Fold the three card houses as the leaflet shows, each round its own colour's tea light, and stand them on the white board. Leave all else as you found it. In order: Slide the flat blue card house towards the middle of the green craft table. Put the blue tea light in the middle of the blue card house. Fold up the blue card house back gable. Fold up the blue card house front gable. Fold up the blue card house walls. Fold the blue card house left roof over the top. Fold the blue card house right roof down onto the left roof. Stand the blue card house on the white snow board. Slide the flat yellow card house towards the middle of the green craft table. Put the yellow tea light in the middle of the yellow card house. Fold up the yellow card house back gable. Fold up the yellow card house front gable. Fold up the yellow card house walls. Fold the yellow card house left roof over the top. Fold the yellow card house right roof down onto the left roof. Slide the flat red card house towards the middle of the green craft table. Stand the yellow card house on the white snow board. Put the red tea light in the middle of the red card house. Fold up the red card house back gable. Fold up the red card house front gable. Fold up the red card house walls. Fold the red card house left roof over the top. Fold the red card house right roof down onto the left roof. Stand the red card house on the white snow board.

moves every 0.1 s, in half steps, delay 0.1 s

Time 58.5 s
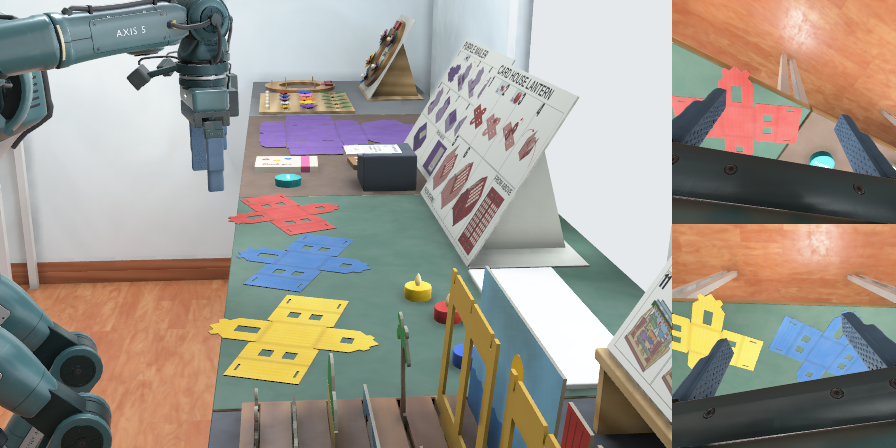C517 R455572537501600500468500595110e393526495 L444581632501600500468500595110e401537694

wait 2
R504502502502500496500
R512502507504498492500
R519504513507496488500
R527504518507496482500
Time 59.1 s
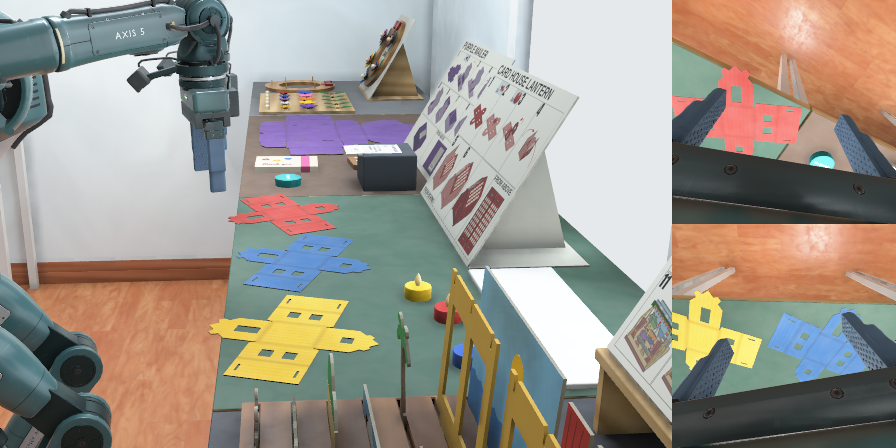C517 R456572537503600501467500594110e393527495 L444581632501600500468500595110e401537694

R535502524511496477500
R542498531514494471500
R550494537516492467500
R556486543520492461500
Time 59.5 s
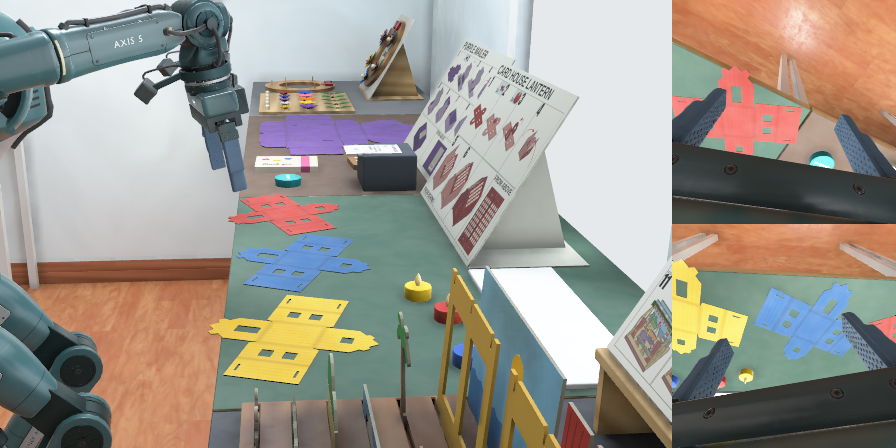C517 R462572541516598508464498593110e393532493 L444581633500600500468500595110e401537694

R559476550523490455500
R561466558523488451500
R562452564525488445500
R558436568526486441500e512564507
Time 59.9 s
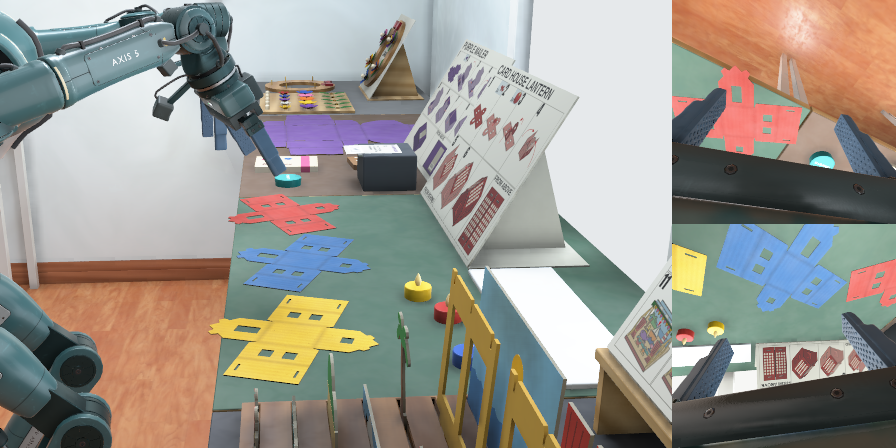C517 R474569551543587524457497590110e394542493 L444581632500600500468500595110e401537694

R552422569524484437500e517564513
R544412573520482435500
R532406574516480433500
R518406573508478430500e519534515
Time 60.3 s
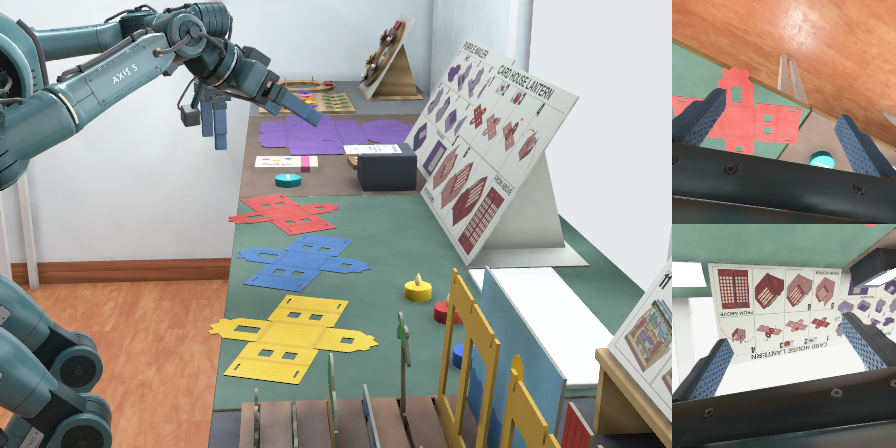C517 R486552568573551546445504584110e396554495 L444581632501600500468500595110e401537694

R504414574500476430500e515516511
R489426578492472429500e514498507
R475442577484470429500e508488502
R464462570480470435500e502478496
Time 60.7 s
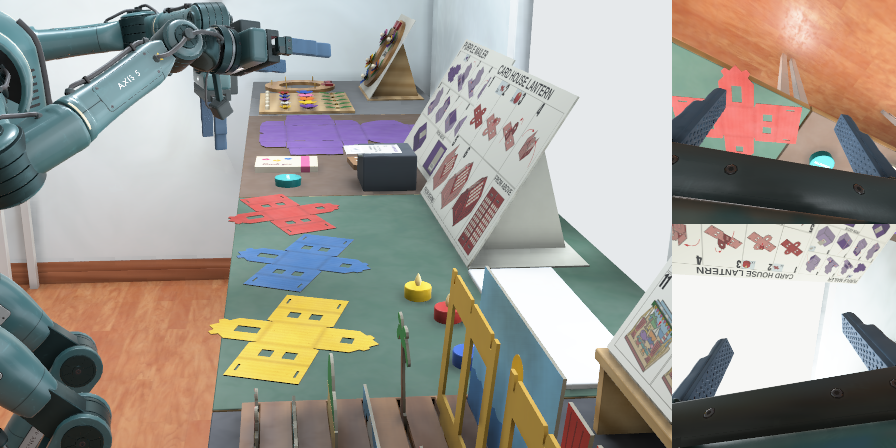C517 R487534583579510561440534573110e400558497 L443581632501600500468500595110e401537694

R450478565476470436500e498472494
R438494560476468438500e494474494
R426504558474464438500
R415514553474462438500
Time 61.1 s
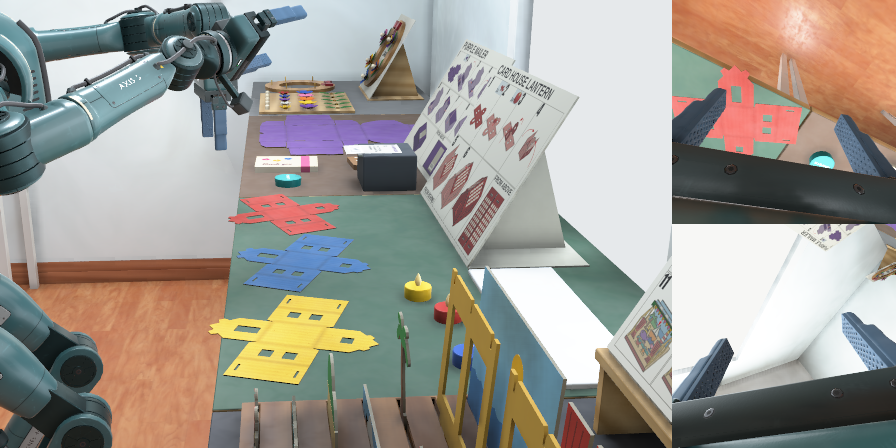C517 R479528596566489575449567554110e400553496 L444581633500600500468500595110e401537694

R405522546476460436500
R397528540476456434500
R394530534474452428500e504492500
R398532528474452424500e512494505
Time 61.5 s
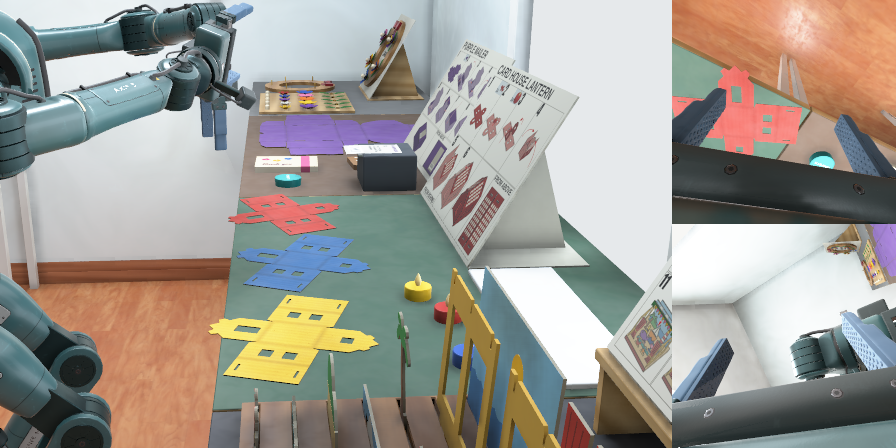C517 R457532608529481594481595525110e399549495 L444581632500600500468500595110e401537694

R408536523477454420500e519496509
R423544515477456420500e525498512
R435550510475456422500e529494516 Le500502498
R450556501472458426500e531490516
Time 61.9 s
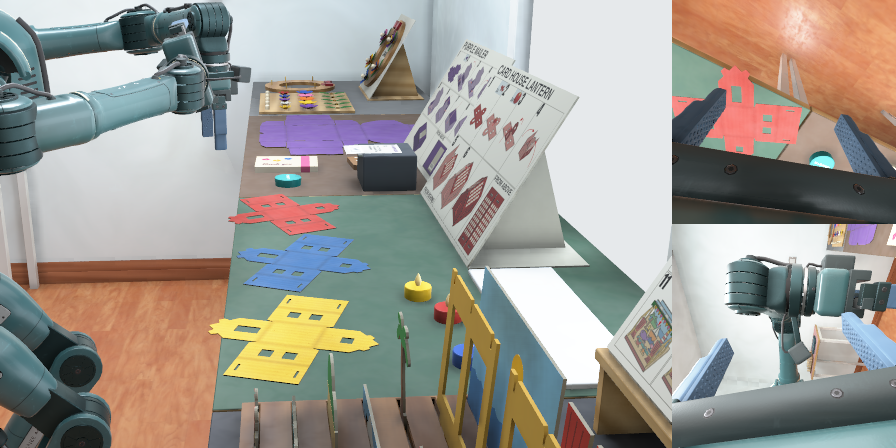C517 R440539612492492599526596510110e402548497 L443581632500600500468500595110e401537694

R462564494470458428500e531484516
R477570483468460432500e529484518
R492572473466462436500e525478518 Le500502500
R506570464464464440500e521476517
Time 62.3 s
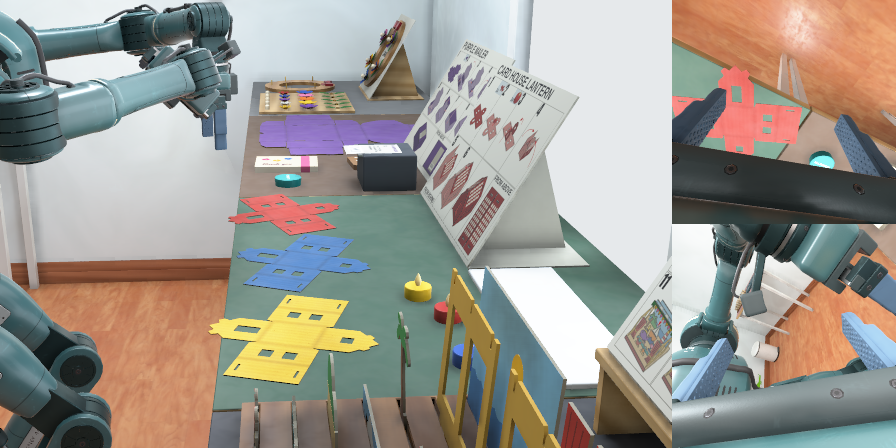C517 R429554611465529589574567508110e408545500 L444581632501600500468500595110e401537694

R517564457461466446500e521474517
R527558450459468449500e517470515
R535548444459472453500e515470515
R542538438458474457500e511470513
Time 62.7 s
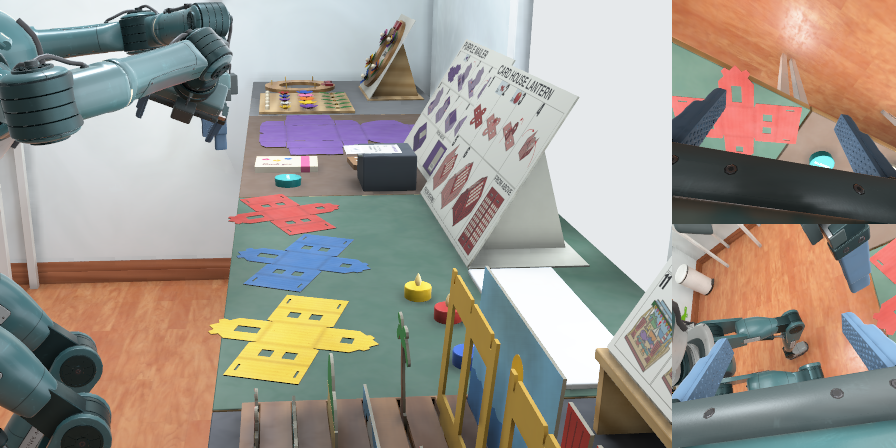C517 R431566604463562570591538514110e412540504 L444581632500600500468500595110e401537694

R544528436460478464500e509470513
R546518437462482466500e507470512
R546510437462484470500e505472510
R544502440465488474500e504476508
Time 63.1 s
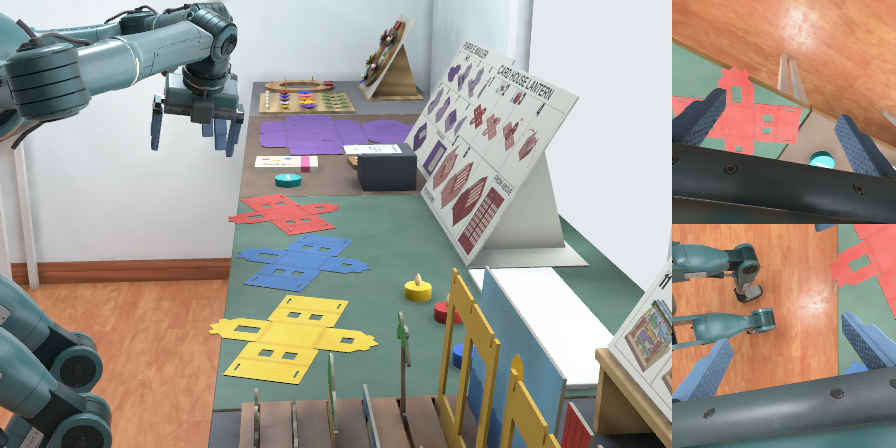C517 R442574589478590538596513525110e414534506 L444581633500600500468500595110e401537694

R539496446469490478500e504480508
R533492452471492482500e502478506
R529490456475494484500e500480506
R524490463479496487500e500486504
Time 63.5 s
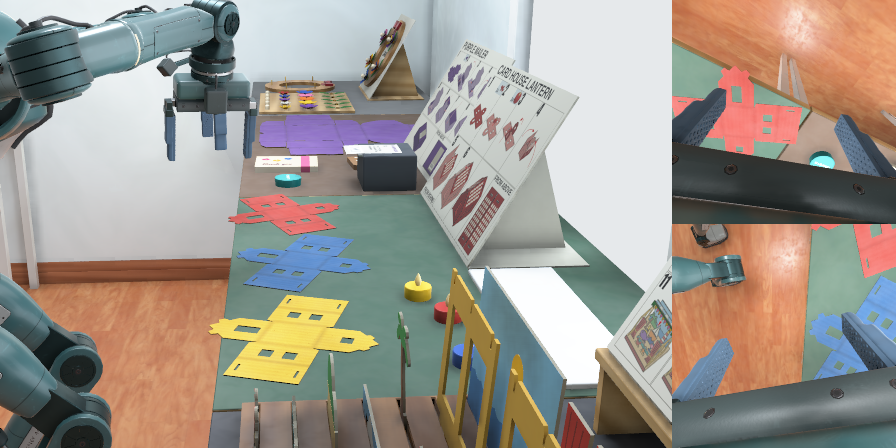C517 R450574577492599514595503531110e414529507 L444581632500600500468500595110e401537694

R520490471485498491500e500488504
R513492479488498493500
R507496486492498496500
hold
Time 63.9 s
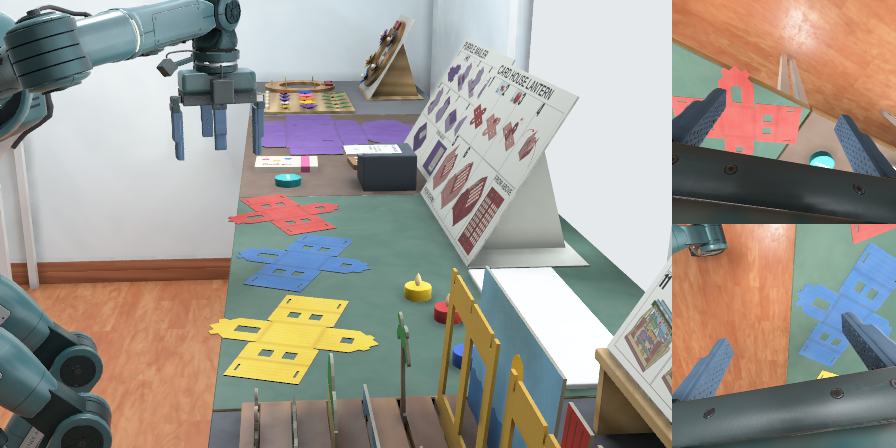C517 R454572570499600502595500533110e414526508 L444581633500600500468500595110e401537694

hold
hold
B501499500
B502496498
R502500500 B505492497
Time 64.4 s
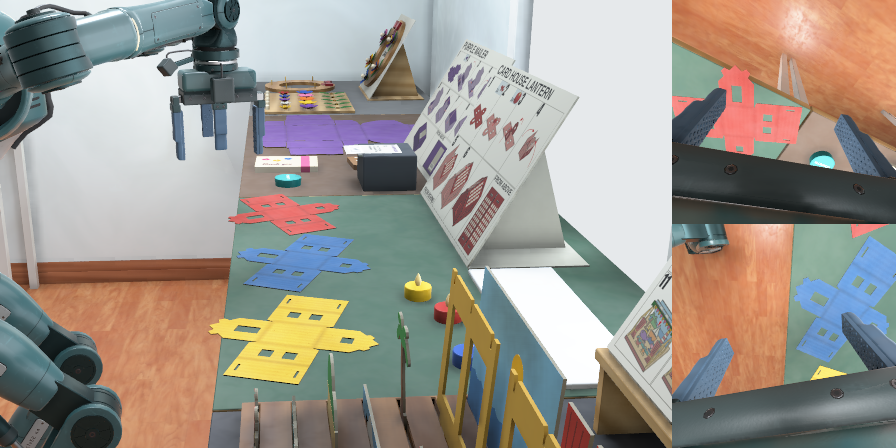C517 R455572569500600500594500533110e414526508 L444581632501600500468500595110e401537694

B507488495
B510485494
B511482492
B513478491
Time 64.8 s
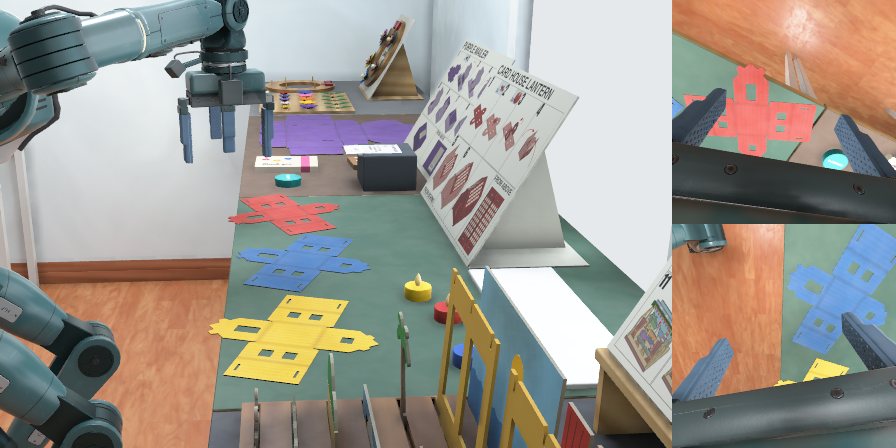C517 R459572563500600500595500532110e417526503 L449581627501600500469500595110e406537689

B515475489
B518472488
B519470487
B520468487
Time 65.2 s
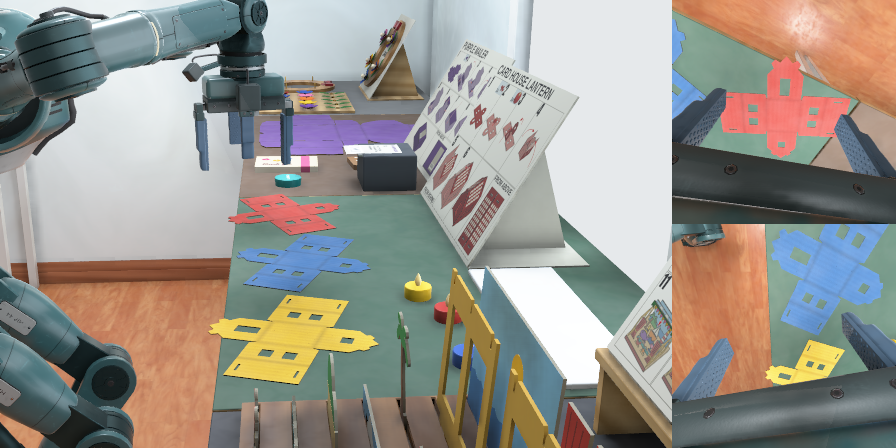C517 R466572553500600500596500529110e423526493 L458581616501600500472500596110e418537679

B521466486
B522464485
B523462484
B523461484
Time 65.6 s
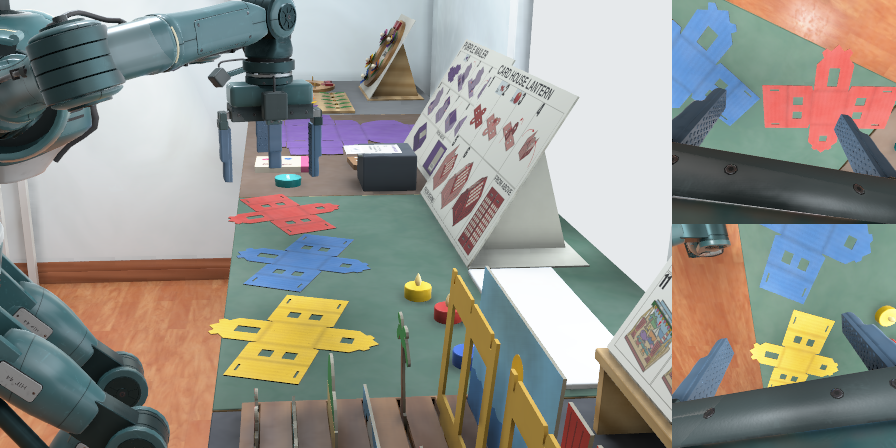C517 R478572534500600500597500524110e431526478 L473581598501600500476500597110e434537665

B524461483
B524461483
B524461483
B524461484
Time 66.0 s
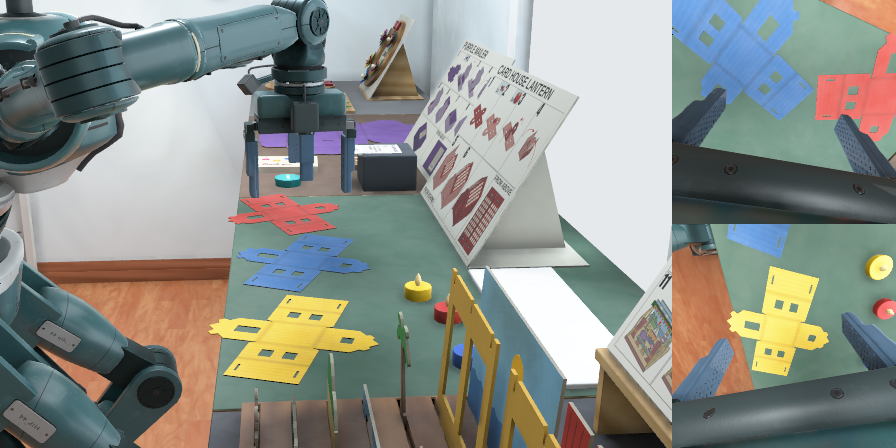C517 R489572514500600500598500519110e439526461 L487581578500600500481500598110e451537647

B524461484
B523462484
B522464485
B521466486
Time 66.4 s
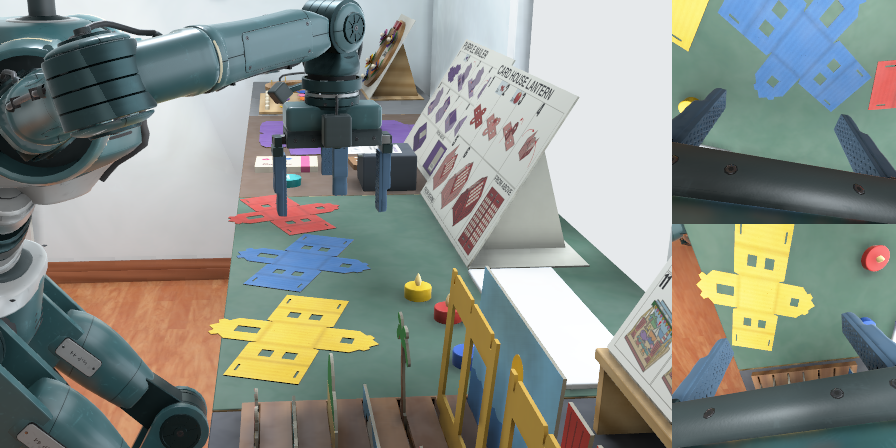C517 R499572494500600500599500514110e446526443 L500581558500600500486500599110e468537628

B520468486
B518470487
B516473488
B515475490
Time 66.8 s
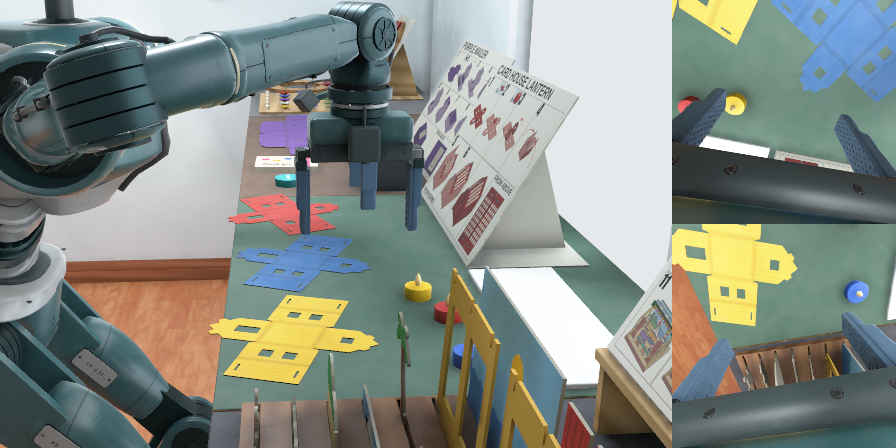C517 R506572477500600500599500511110e452526428 L510581541500600500490500600110e481537612

B513479491
B511482493
B509485494
B507489495
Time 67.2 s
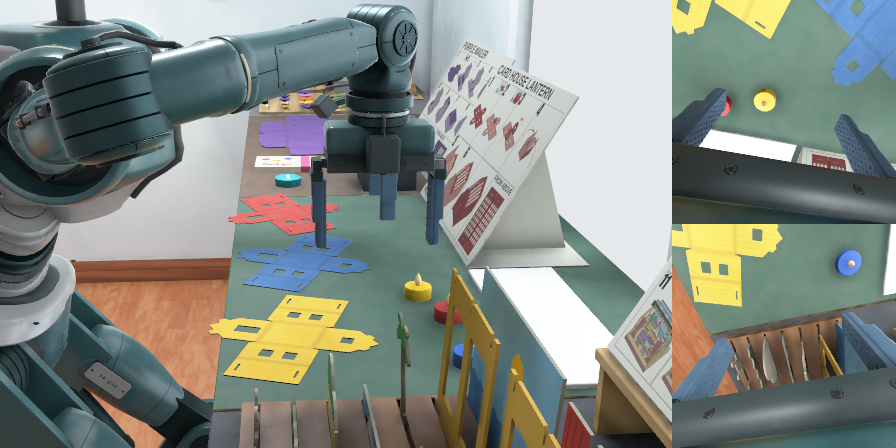C517 R511572466500600500600500508110e455526418 L516581530501600500493500600110e489537601

B505493496
hold
hold
hold
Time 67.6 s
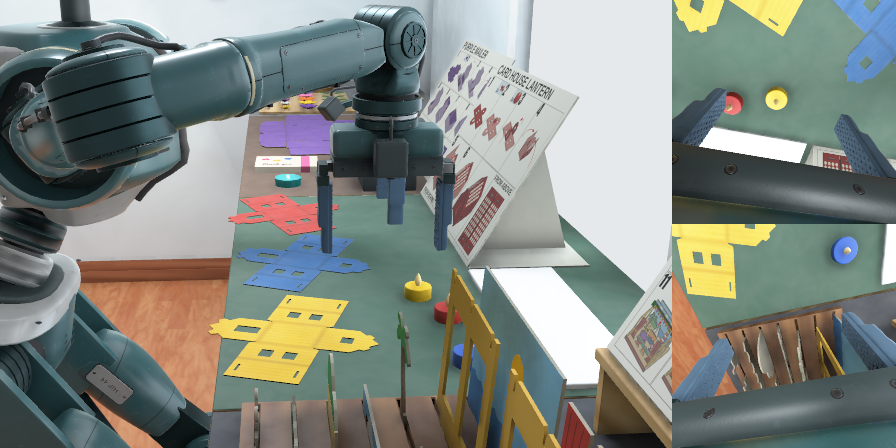C517 R512572463500600500600500507110e456526414 L517581526500600500494500600110e492537597

hold
hold
R517520509500500500460 L487510523500508500500
R537540520500500500460 L473518546500518500500
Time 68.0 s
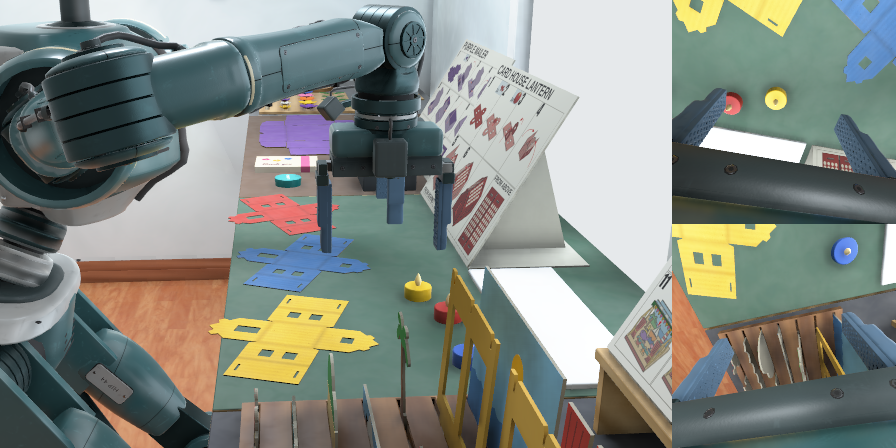C517 R512572463500600500600500507110e456526414 L517581527501600500494500600110e492537597

R550554529500500500460 L471522556500540500500
R556560529500500500466 L471520552500562500500
R556562529 L473520548500570502500
R556562531 L473520548500572502500
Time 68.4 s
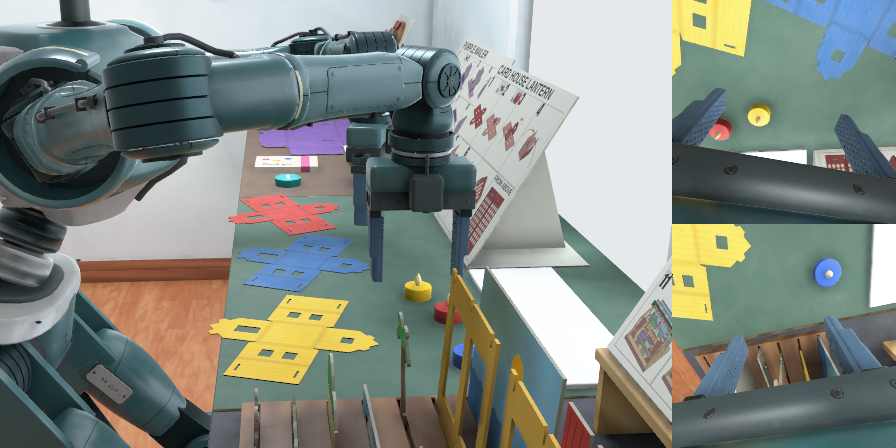C517 R521582468500600500600500507078e465526420 L511585537501600500522500598110e491541609

R556560531 L473520548500572500500e487512553
R554558529 L471518548500574500500e485504551
R545548525 L471520548502572500500
R533536518e530508530 L473520548502572502500
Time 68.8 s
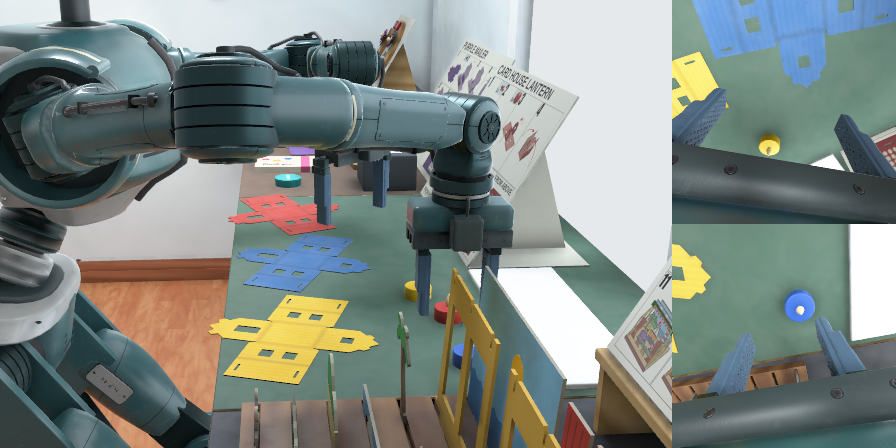C517 R535596475499600500600501507062e477529428 L505589549501600499574500567110e488544621

R519518509e515500517 L473520550500572502500
R508506502 L473518550500572500500
L471520548500572500500
L473520546500572500500
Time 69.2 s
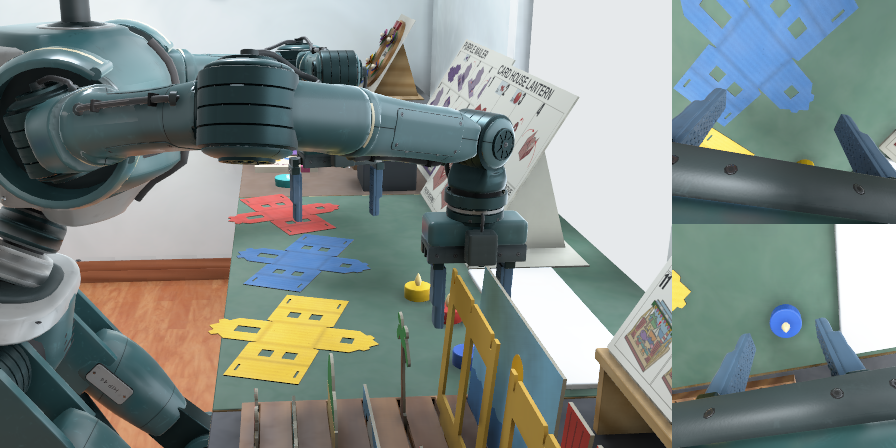C517 R538600477500600500600500507062e481530433 L500593558500600500596500526110e484547632

L473520548500574500500
L471518550502568500500
L473518548502544500500
L475518543
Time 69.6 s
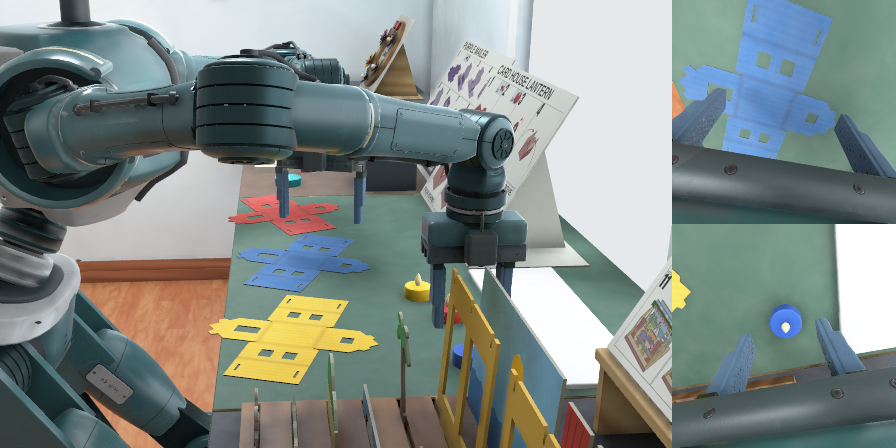C517 R538600477500600500600500507062e481530432 L493598570501600500595499470110e477549642

L484512527500504502500
hold
R500500500
hold
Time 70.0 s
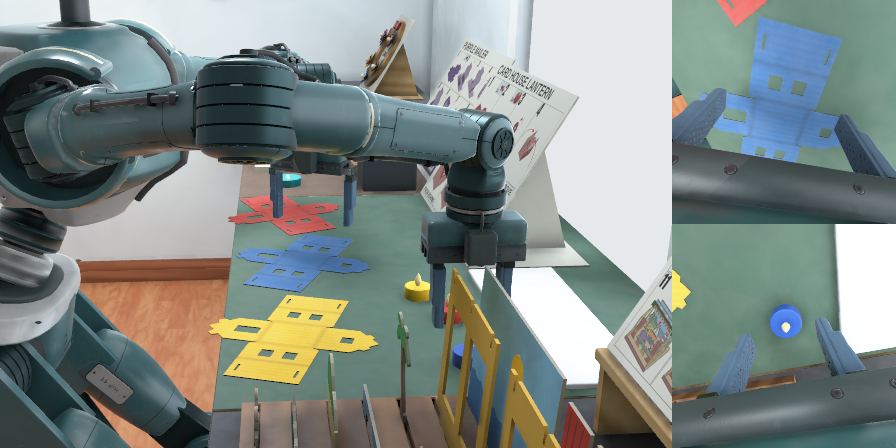C517 R538600477500600500600500507062e480530432 L490600575500600500594500466110e472551648

R500504500 L500504500
R500528496 L500536496
R502554492 L500566494e500526496
R503556490 L500570494
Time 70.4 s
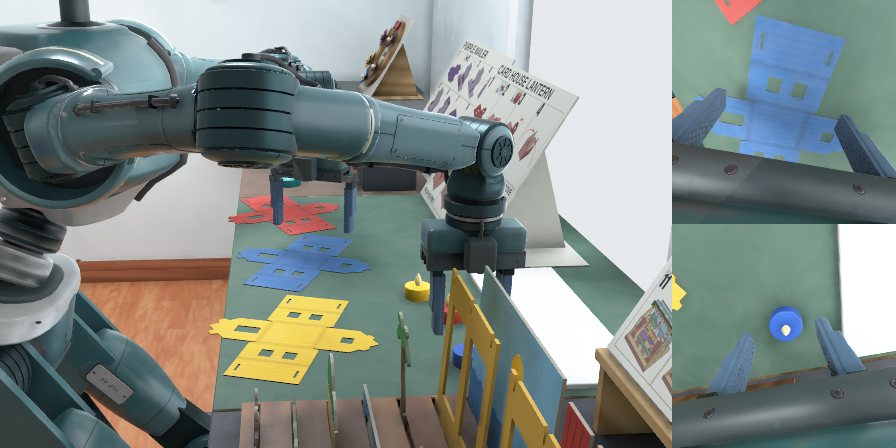C517 R538604476500600500600500507062e481531432 L490605574500600500594500466110e473552648

R502540492 L500550494
R500522496 L498528496
hold
hold
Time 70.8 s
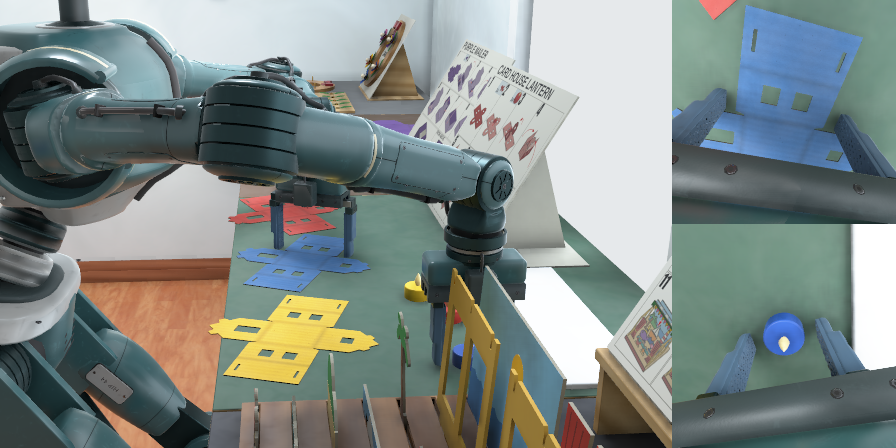C517 R539611475500600500600500507062e482535433 L491613573500600500594500466109e473556647

R500500500500498500468 L498512500500500502477
hold
R502500500500500500500
R502500500
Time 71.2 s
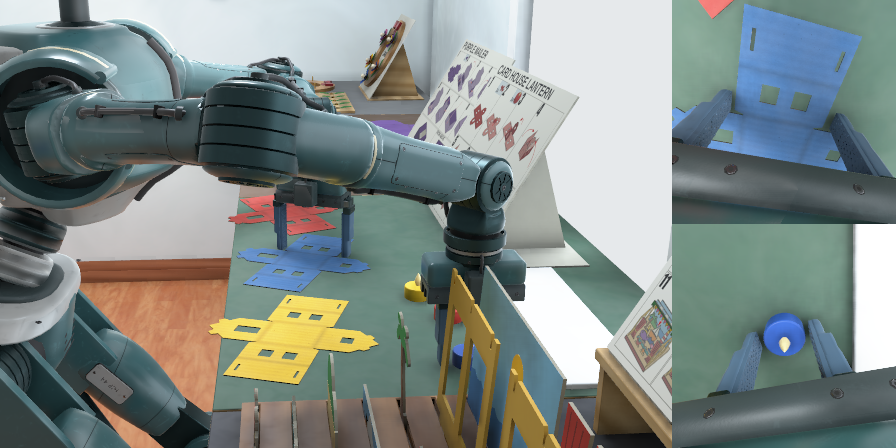C517 R538611475500600500600500508044e482535433 L491613573501600500594499467095e473556647

hold
hold
hold
R500500500500500500493
R500500500500500500504
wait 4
L498484502
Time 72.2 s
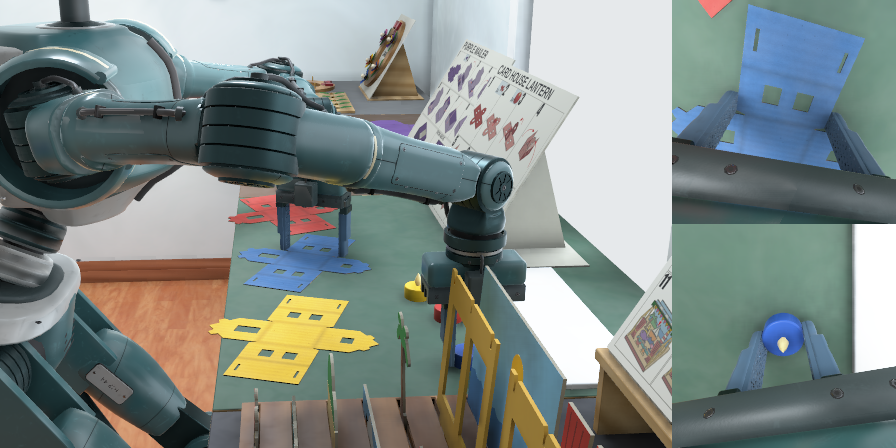C517 R539611475500600500600500507036e482535432 L491613573501600500594499466089e473556647

L502458502
L528434502
L554434503
L578460505
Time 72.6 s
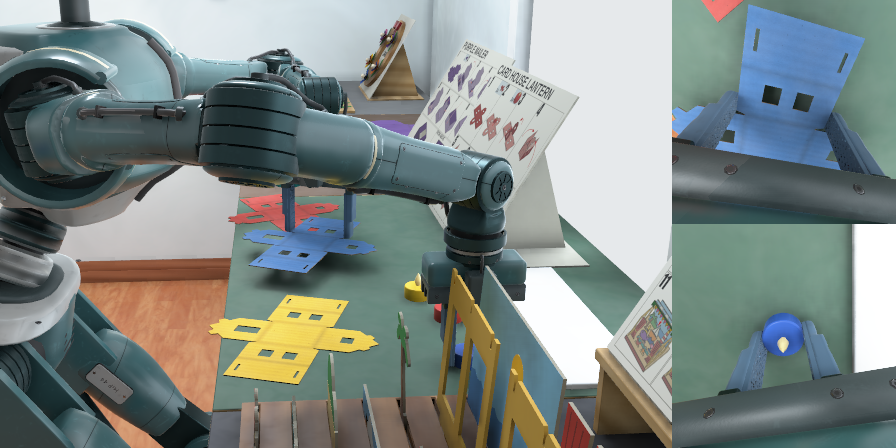C517 R539611475500600500600500507036e482535432 L494603574500600500594500467089e474553646

L590496505
L576536507
L552562505500502498500e509520485
L524562501
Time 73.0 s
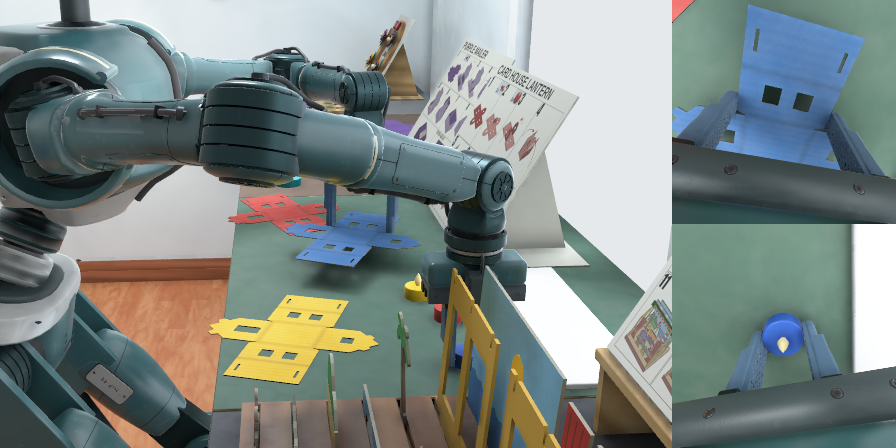C517 R539611475500600500600500507036e482535432 L511605575499600500594501466089e477552642

L508550500
L500528500
hold
hold
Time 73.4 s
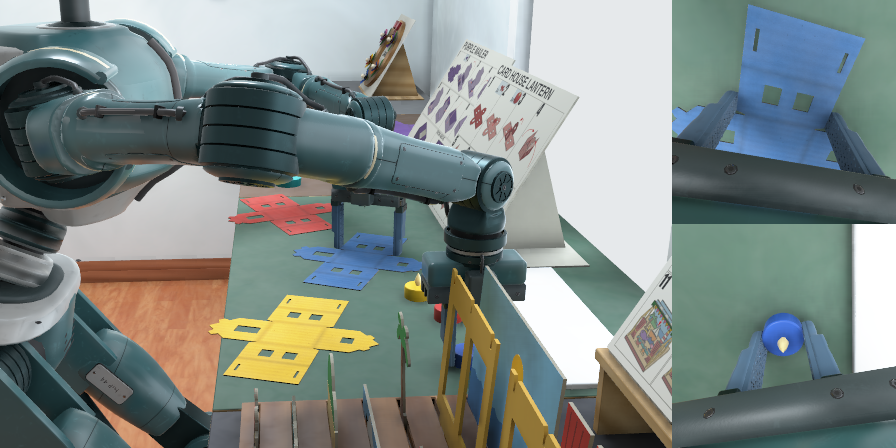C517 R539611475500600500600500507036e482535432 L513613575501600500594499466089e477555641

hold
L500504500500500502511
hold
hold
R502500500
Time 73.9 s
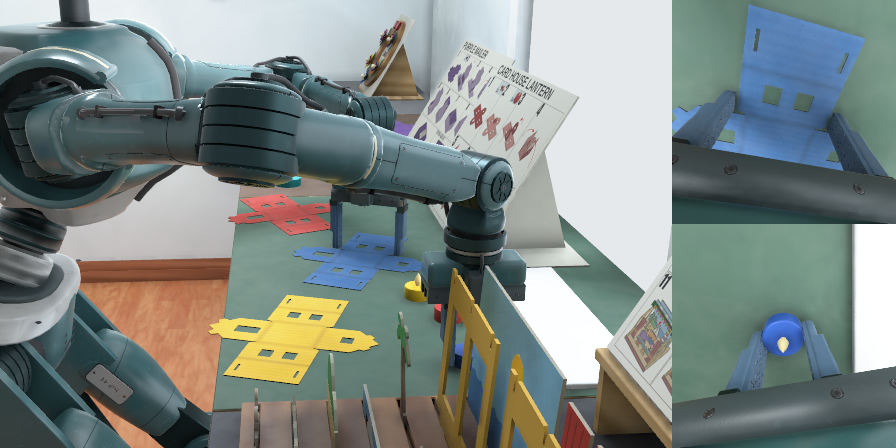C517 R538611475500600500600500507036e482535432 L513613575500600500594500466098e477555641

R500484504500500500490 L502498500
R495458510 L502484500
R482442527500502500500 L502466500494500502510
R463444552 L500448502486500505500
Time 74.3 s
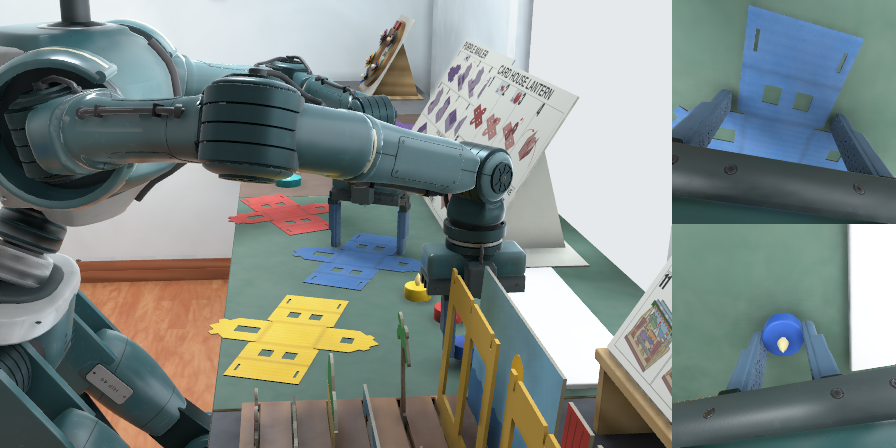C517 R538607476500600500600500507036e481533432 L513611575500600500594500466100e477555641

R450462573500506500500 L505446516471500510500
R441484585500512500500e513476523 L512452535455500515500
R439496589500516502500e518476531 L517472549447500519500
R439500591500516502500 L519494555445500521500
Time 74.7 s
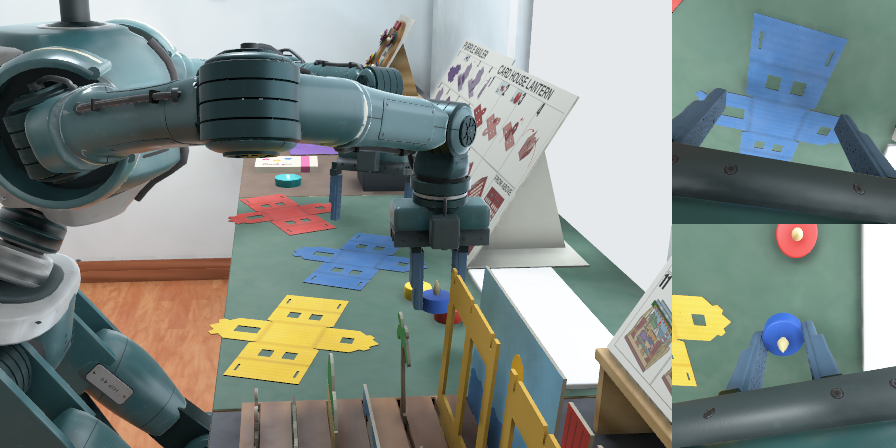C517 R528599490501600500600499502036e482528434 L514601578493598480594500466110e472553649

R441500589502516500500 L517514545455498515500
R441500589502516500500 L512530529473498508500
R446500593502516500500 L505528514488500503500
R458502600502516500500
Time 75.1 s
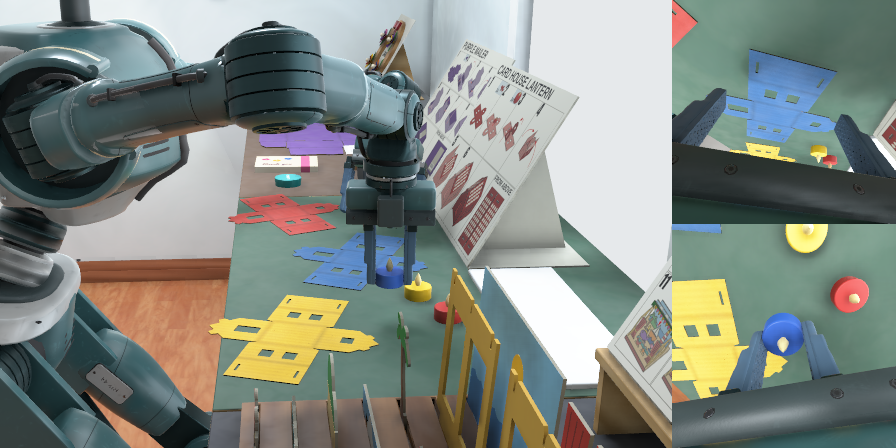C517 R517599506500600500600500492036e487524443 L517601587483586452594500466110e463559655

R472502603500516502500e535488586 L500504502
R484500605500516502500e530488594 L500500500500500500500
R492500606502516500500
R496500608502516498500
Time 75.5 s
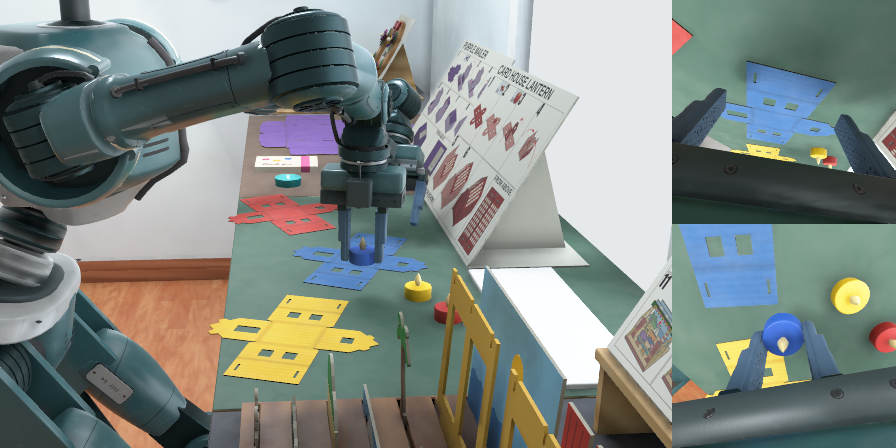C517 R509599531500600499598500478036e494522462 L518604588482584449594500466110e463560655

R500500606500516498500
R500504606500514500500
R499510592502508500500
R498520568
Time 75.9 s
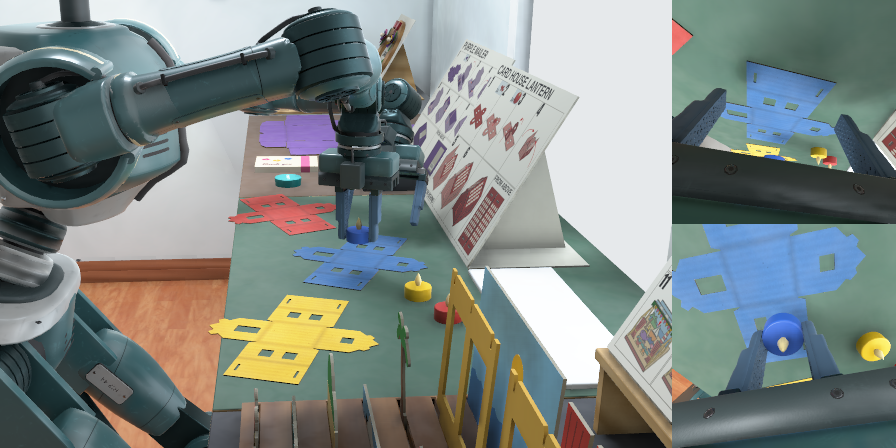C517 R509599554500600499594500467036e497524484 L518604588482584449594500466110e463561655

R500520540
R501512518
hold
hold
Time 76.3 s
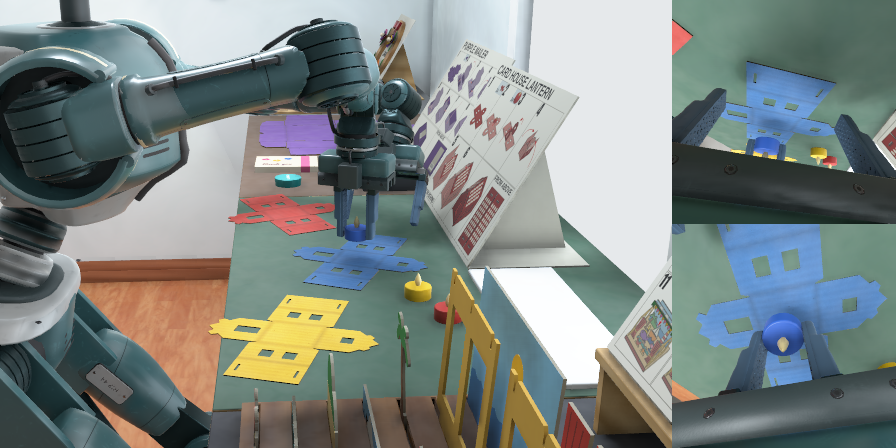C517 R509603564500600500594500466036e497528493 L518604588482584449594500466110e463560655

L500522498500502500500
L500542496
L500544496500502500500
L500530498500502500500
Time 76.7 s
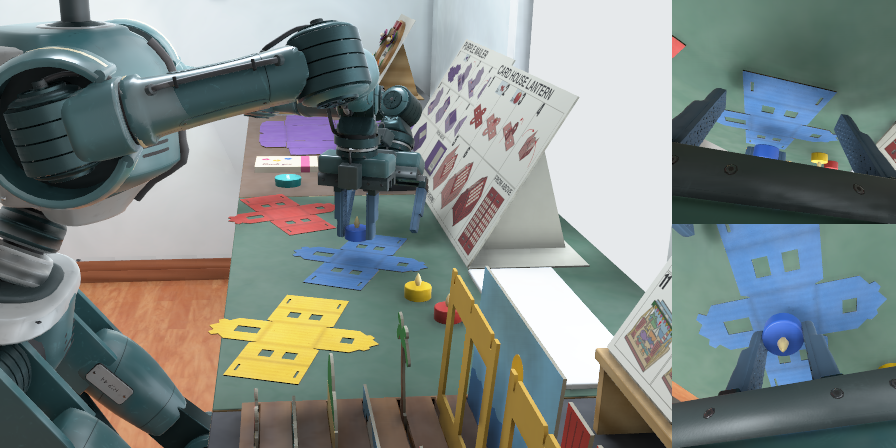C517 R509603564500600500594500466036e497528493 L518607588481584449594500465110e463562654

L500516500
L500512500502500500477
hold
hold
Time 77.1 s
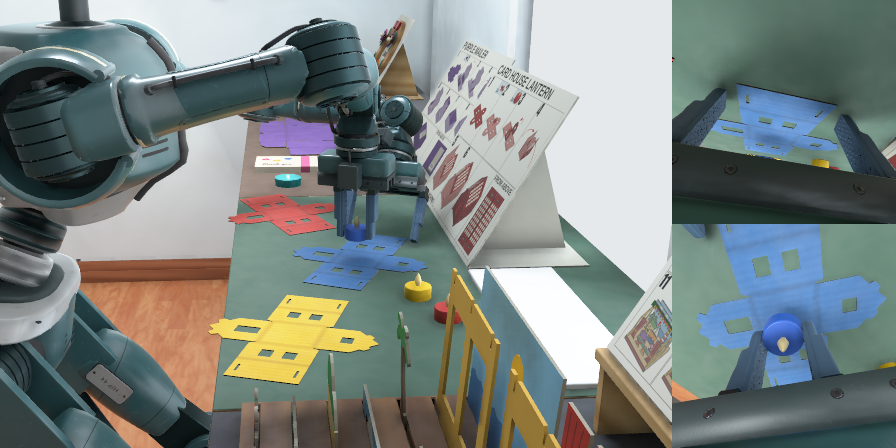C517 R508602564500600500594500466036e497528493 L518611587480584449593500464110e464564654

L498512500500500500500
hold
hold
hold
